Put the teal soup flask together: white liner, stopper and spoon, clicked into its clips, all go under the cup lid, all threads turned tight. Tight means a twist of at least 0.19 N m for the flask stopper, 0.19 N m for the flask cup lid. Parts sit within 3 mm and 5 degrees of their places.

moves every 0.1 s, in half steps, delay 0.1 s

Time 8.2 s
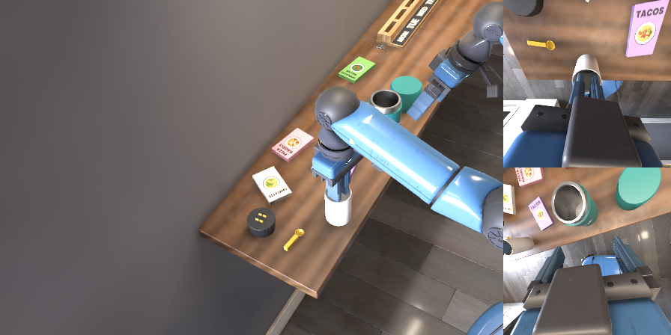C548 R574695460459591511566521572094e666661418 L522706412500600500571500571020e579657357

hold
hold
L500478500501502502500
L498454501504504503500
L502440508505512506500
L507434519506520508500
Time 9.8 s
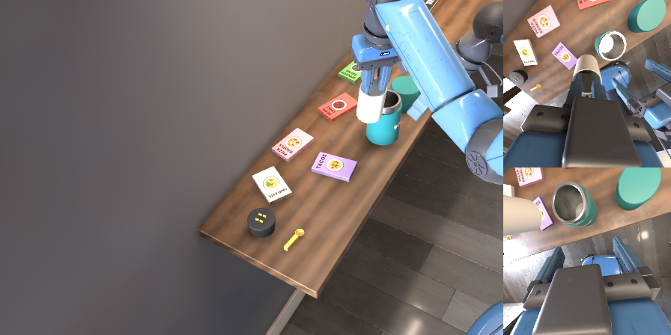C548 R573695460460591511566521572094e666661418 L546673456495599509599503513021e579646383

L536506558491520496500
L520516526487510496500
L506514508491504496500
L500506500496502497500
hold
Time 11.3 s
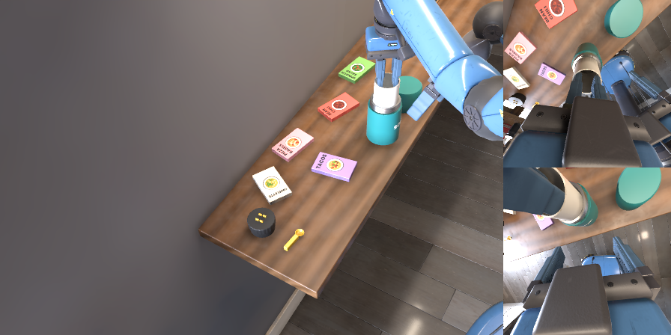C548 R573695460459591511566521572094e666661418 L555686469500600500600500495021e580638395

L500566500
L500550500
L500532500
L500516500
hold
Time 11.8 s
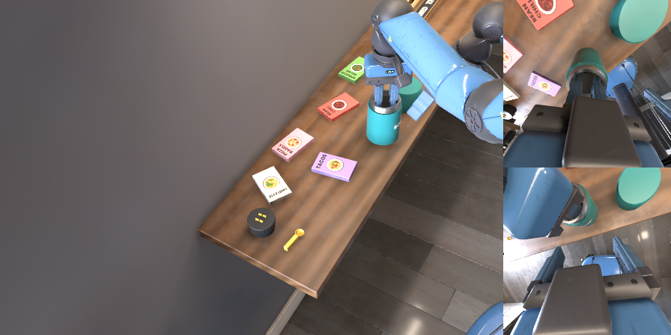C548 R573695460460591511566521572094e666661418 L555702469500600500600500495021e580639394

hold
L500498500500500500495
hold
hold
hold
hold
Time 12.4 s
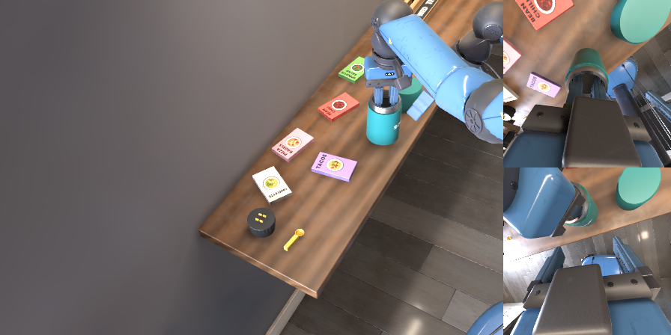C548 R573695460459591511566521572094e666661418 L555702469500600500600500495016e580639394

hold
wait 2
R495504498513500509500 L502478499500496500500
R491508496526500521500 L498458496500492500500
R491512496537502529500 L487450487500480500500
R489512496544502534500 L470454470500466500500
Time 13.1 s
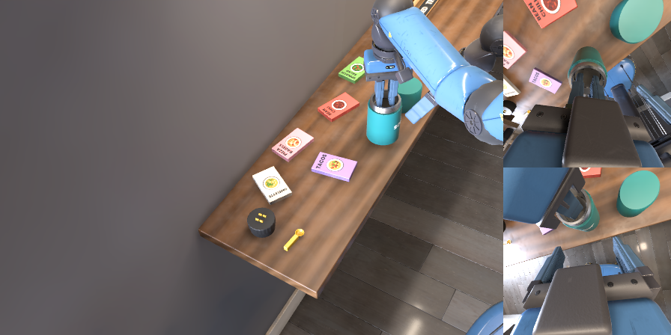C548 R572697460449582526564517575094e675662414 L553695468500600500600500503016e580640393

R487514497546502535500 L442466451500456500500
R488514499548502534500 L423482435500452500540
R488512499542502530500 L424494437500454500540
R488510499533500526500 L433502446497460499540
R491508500529500522500 L437502451497464499540
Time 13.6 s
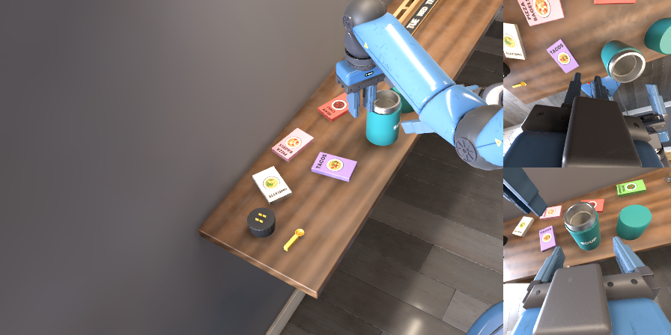C548 R568700459430547554563504578094e687661411 L535690453500600500590500543039e573644384

R490508503521500516500 L430506441500458500539
R488506508514500511500 L418510429501450502500
R491502504 L411514424500446500500
R496500502503500501500 L411520424498446501500
R498500501 L411524424498446501500
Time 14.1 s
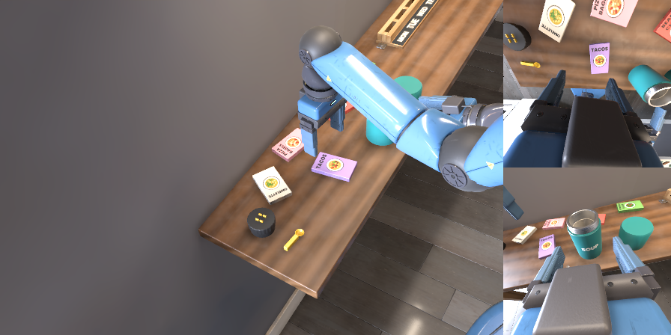C548 R566701460427535559562500578094e685661411 L512694434500600500560500580078e565646376

L412526426500444500500
L415532428500444500500
R500498500 L416536430499446503500
L421540435499450503500
L430544441500454500500
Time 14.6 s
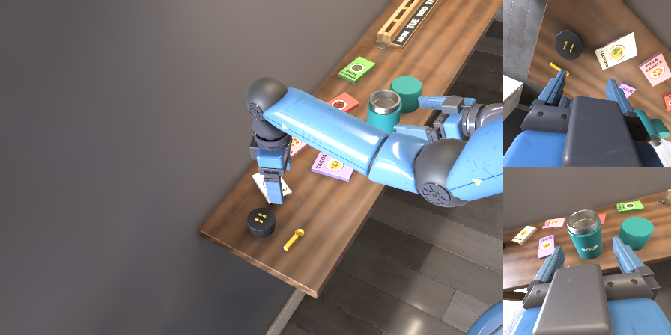C548 R566701461427535559562500578094e685661411 L489703415500600500512500599078e554643369

L452540461500468500500
L477530480501482502500
L493518495
L499506498499498503500
L500500500
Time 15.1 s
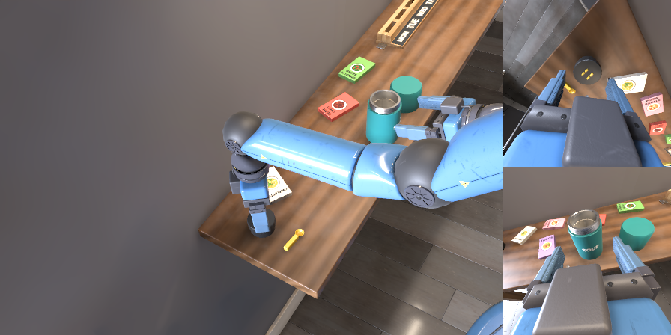C548 R566701461427535559562500578094e685661411 L482711409500600500495500600078e549640368

L500500500500500500500
hold
hold
R485504510 L498514501
R470508521 L498530501
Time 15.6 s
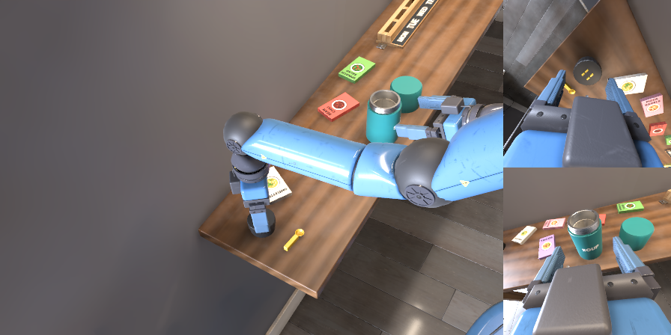C548 R565702461427534559562500578094e684661412 L481712409500600500495500600078e549639368

R458514532 L498534501
R450516538 L498532501500500500470
R454514534 L498520501
R468510525
R487506513
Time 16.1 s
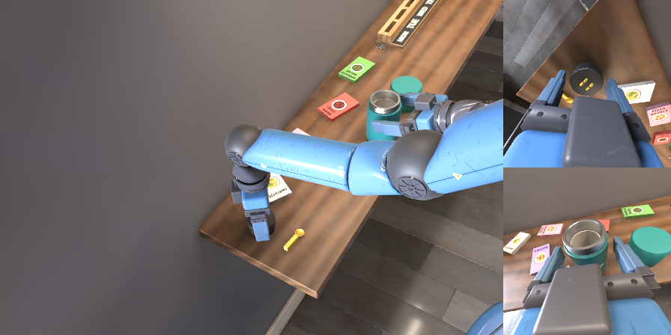C548 R553705470427534559562500578094e670661415 L481719409500600500495500600071e546637369

R497500504 L504498498
hold
R502498499500500500467
hold
hold
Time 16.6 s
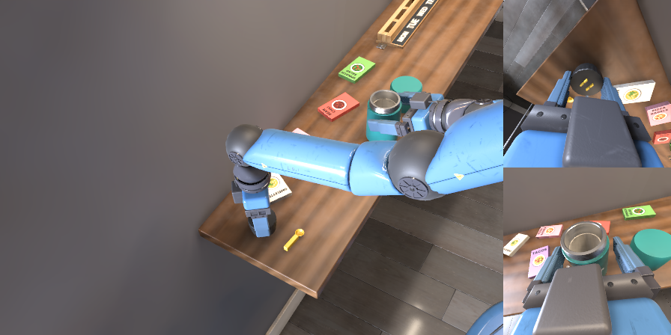C548 R553705471427535559562500578094e669661415 L481719409500600500495500600058e547637369

hold
hold
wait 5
R501500497
hold
hold
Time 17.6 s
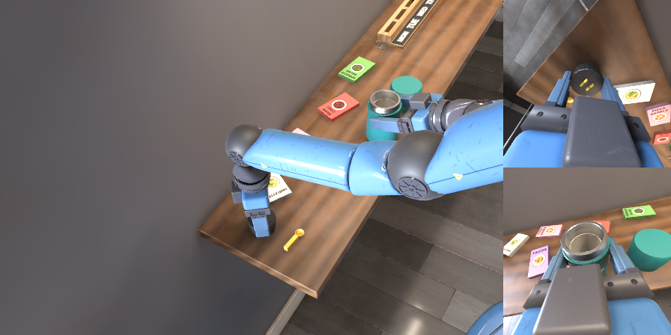C548 R553705471427535559562500578075e669661415 L481719409500600500495500600058e547637369

hold
L503480501500494500500
L508460507500486500500
L530450525500472500500
L555446544500460500500
L571446558500454500500
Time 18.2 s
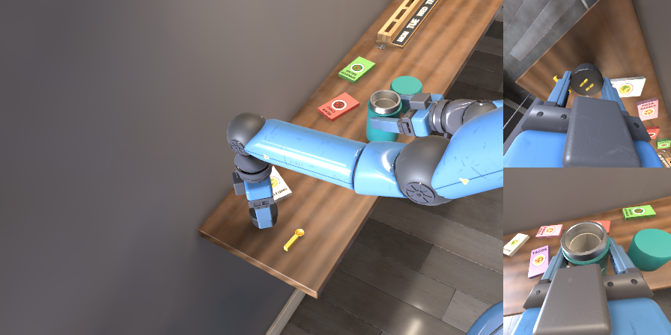C548 R553705471427535559563500578075e669661415 L484711412500600500483500599058e551640369

L577448565499450498500
L580452567499448498500
L583458568499448498500
L583460568500448500500
L582464571502448499500
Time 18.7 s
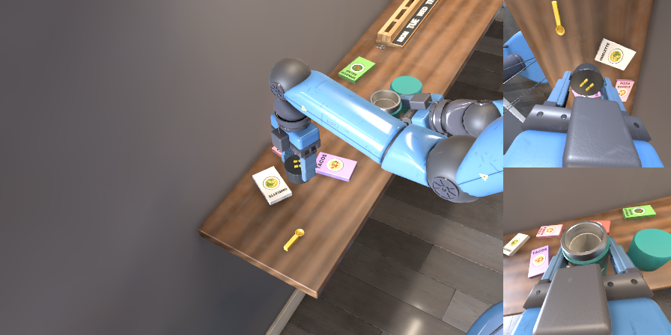C548 R553705471427534559562500578075e669661415 L507696431500600500436500577058e564646375

L584468570502448499500
L584470570500448500500
L585472572499448498500
L585474572501448497500
L587478571502448499500
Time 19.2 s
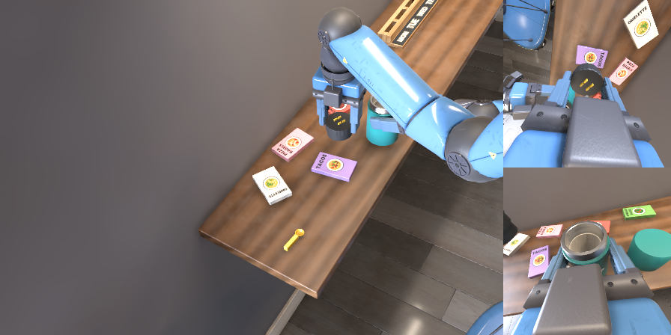C548 R553705471427535559562500578075e669661415 L531688450500600500407500536058e573644384

L587484571500448500500
L580492567500452500500
L571500558500458500500
L548508539502470499500
L523514520502484499500
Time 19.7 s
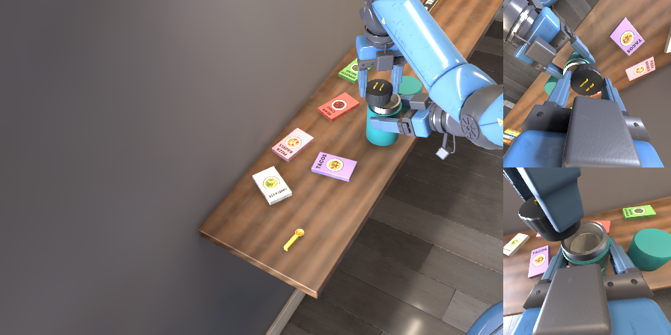C548 R553705471427535559562500578075e669661415 L553686468500600499400500493058e580639394

L508512507
hold
L500502500
hold
hold
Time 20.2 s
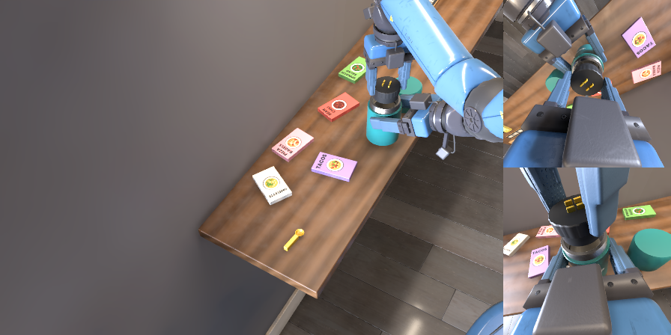C548 R553705471427535559562500578075e669661415 L555688469500600500401500489058e580639394

L500498500
hold
hold
L499510498
L499520498
L501524497
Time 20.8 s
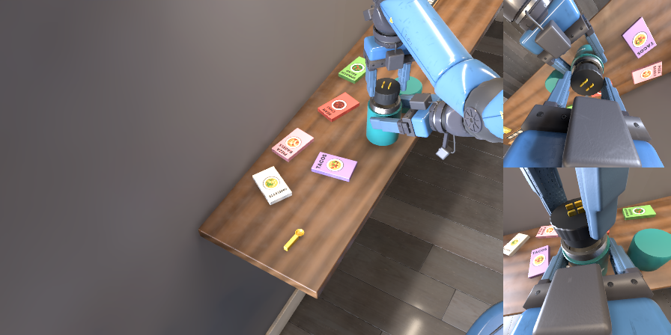C548 R553705471427535559562500578075e669661415 L554690469500600500401500489058e580639394

L500518500500506500500
L500510500500546500500
L500504500500588500500
L500504500500606500500
L500504500500610500500
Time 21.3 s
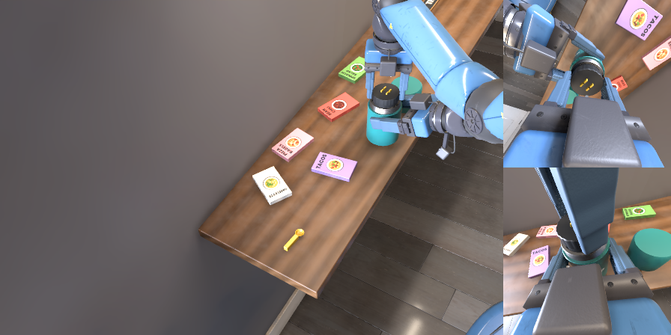C548 R553706471427534559563500578075e669661415 L554692469500600500409500542058e580639394

L500504500500610500500
L500504500500610500500
L500504500500610500500
L500504500500610500500
L500504500500610500500
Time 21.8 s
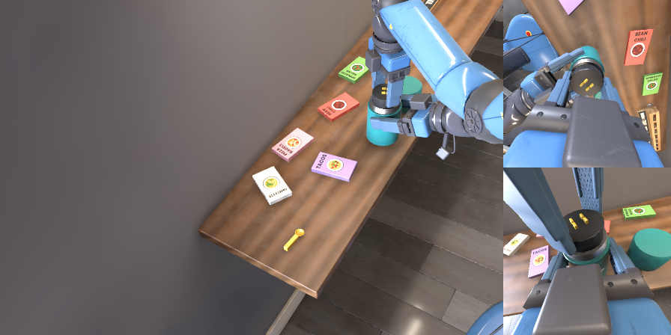C548 R553706471427534559563500578075e669661415 L554693469500600500491500600058e580639394

L500504500500610500500
L500504500500610500500
L500504500500610500500
L500504500500610500500
L502504499500610500500
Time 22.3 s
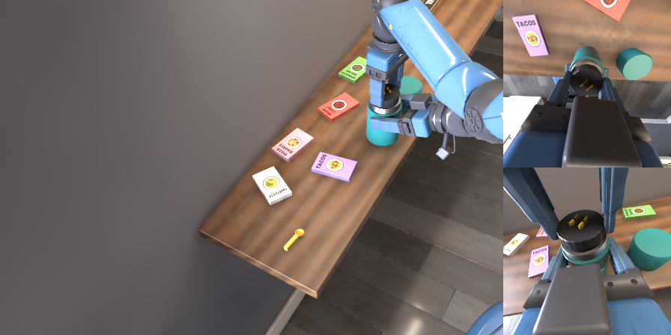C548 R553706471427534559563500578075e669661415 L554693469500600500575500566058e580639394

L502504499500610500500
L502504499500610500500
L502504499500610500500
L502504499500610500500
L502504499500610500500
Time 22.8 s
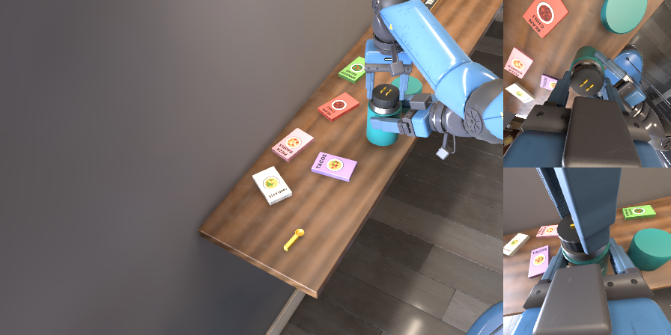C548 R553706471427534559563500578075e669661415 L554693469500600500595500468058e580639394

L502504499500610500500
L502504499500610500500
L501504497500610500500
L499504498500612500500
L499504498500610500500
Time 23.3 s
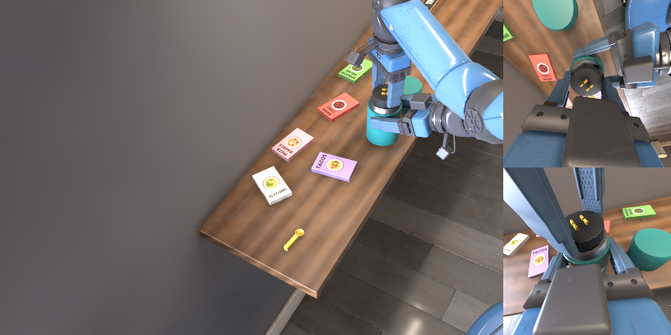C548 R553706471427535559563500578075e669661415 L555693469500600500509500400058e580639394

L499504498500610500500
L499504498500610500500
L499504498500610500500
L500504500500602500512
L500504500500564500500
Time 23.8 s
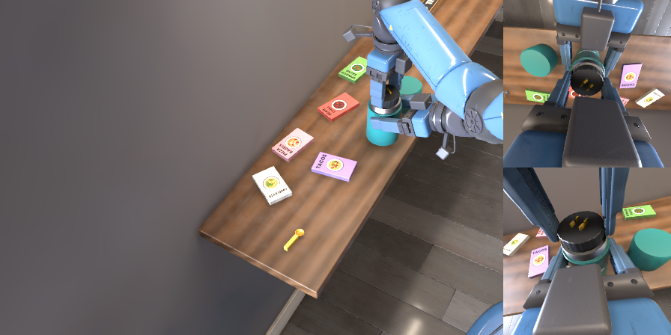C548 R553706471427534559563500578075e669661415 L555693469500600500426500433058e580639394

hold
L500504500500504500500
hold
hold
hold
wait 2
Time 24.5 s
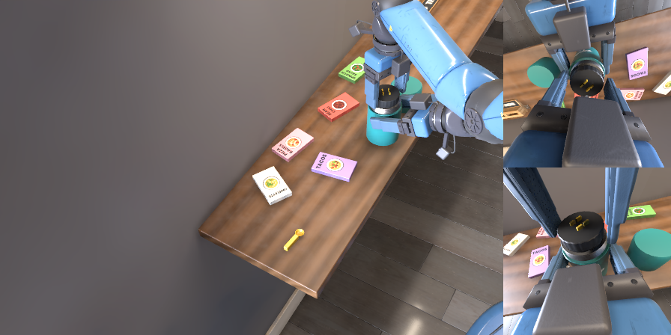C548 R553705471427534559562500578075e669661415 L555694469500600500414500448070e580639394

L500498500500450500500
L500498500500400500500
L500500500500386500500
L500500500500384500500
L500498500500384500500
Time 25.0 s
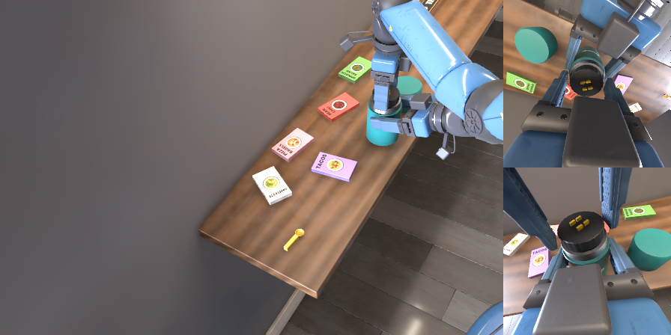C548 R553705471427534559562500578075e669661415 L555694469500600500468500405070e580639394

L500498500500384500500
L500500500500384500500
L500500500500384500500
L500498500500384500500
L500498500500384500500
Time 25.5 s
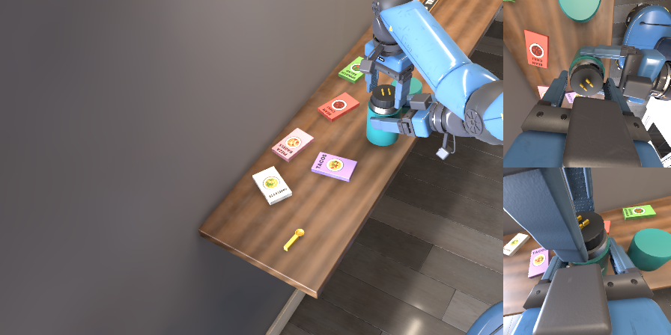C548 R553705471427534559562500578075e669661415 L554694469500600500572500430070e580639393

L500498500500384500500
L500498500500384500500
L500498500499384498500
L500498500499384498500
L500500500500384500500
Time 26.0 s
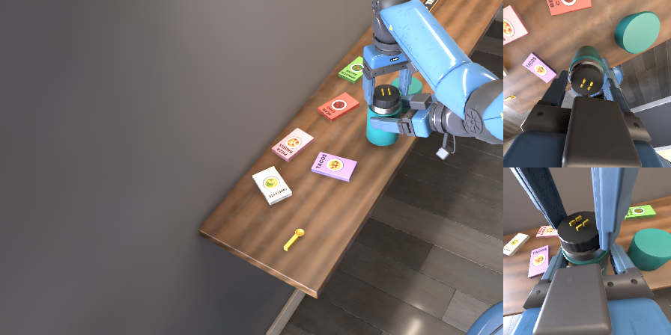C548 R553705471427534559562500578075e669661415 L554693469500600500594500533070e580639394

L500500500500392500477
L500498500500432500500
L500498500
hold
L500500500500500500500
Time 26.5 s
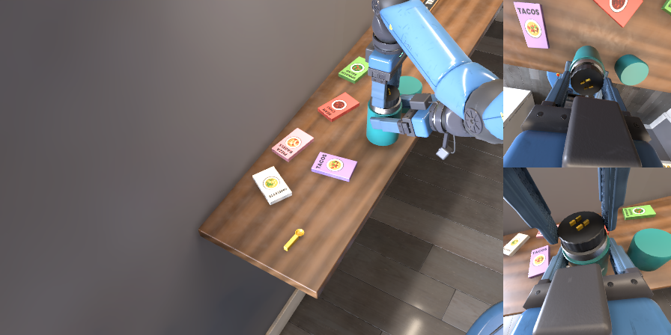C548 R553705471427534559562500578075e669661415 L554693469500600500556500583059e580639394

hold
L500500500500508500500
L500500500500550500500
L500500500500594500500
L500502500500612500500
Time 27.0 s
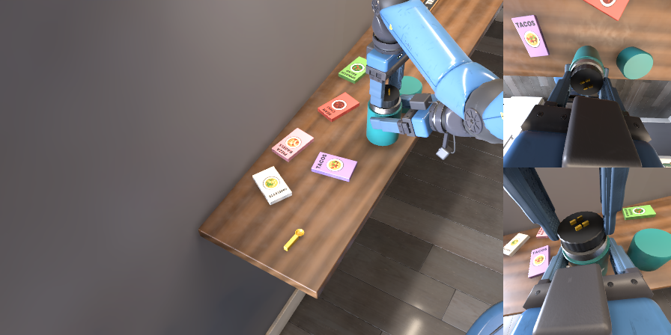C548 R553706471427534559562500578075e669661415 L554693469500600500576500565058e580639394

L500502500500616500500
L500502500500616500500
L500502500500616500500
L500502500500616500500
L500502500500616500500
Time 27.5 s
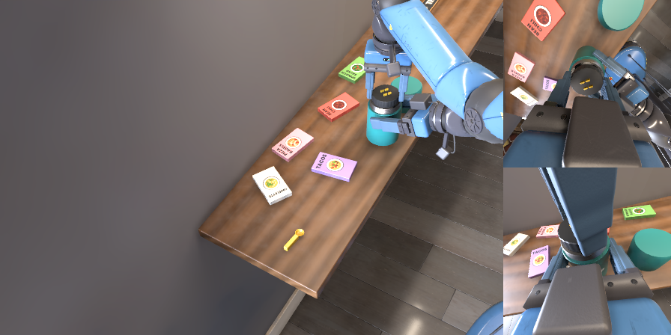C548 R553705471427535559562500578075e669661415 L554693469500600500587500451058e580639394

L500502500500616500500
L500502500500618500500
L500502500500618500500
L500502500500616500500
L500502500500616500500
